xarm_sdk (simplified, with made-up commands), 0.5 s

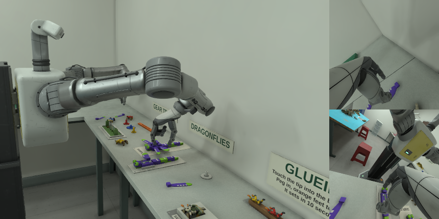R 455 -306 149, -2 3 -100, -88 47 3, 28, tips 14 20 134, 16 81 135, 7 47 80, -11 44 71. L 657 602 109, 0 -1 -100, -7 -100 1, 26, tips 14 -22 134, 17 -80 136, 6 -47 81, -11 -44 71. Base. Camera -76 -1167 545, 51 82 -25, 85 -52 4
right.set_servo_cartesian([455.1, -305.8, 148.8, 178.1, 0.7, -118.1])
right.set_gripper_position(231)
right.move_thumb(13.6, 19.9, 133.9)
right.move_index(16.5, 81.4, 135.3)
right.move_middle(6.7, 47.2, 79.8)
right.move_ring(-11.0, 43.6, 71.3)
left.set_servo_cartesian([657.2, 601.7, 109.1, 179.2, 0.2, -4.1])
left.set_gripper_position(210)
left.move_thumb(13.8, -21.5, 134.4)
left.move_index(16.6, -80.0, 135.7)
left.move_middle(6.4, -46.8, 80.6)
left.move_ring(-10.9, -43.8, 71.4)
base.move(0.0, 0.0, 0.0)

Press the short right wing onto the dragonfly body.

right.set_servo_cartesian([458.8, -412.8, 137.6, 179.8, 0.2, -139.7])
right.set_gripper_position(234)
right.move_thumb(13.7, 19.6, 134.0)
right.move_index(15.7, 81.8, 135.3)
right.move_middle(6.7, 47.5, 79.8)
right.move_ring(-11.0, 43.6, 70.5)
left.set_servo_cartesian([669.9, 626.3, 61.3, 179.9, 0.0, 5.3])
left.move_thumb(13.2, -21.8, 134.5)
left.move_index(16.4, -80.2, 135.7)
left.move_middle(6.4, -46.6, 80.7)
left.move_ring(-10.9, -43.7, 70.8)
base.move(-0.1, 0.0, 0.0)
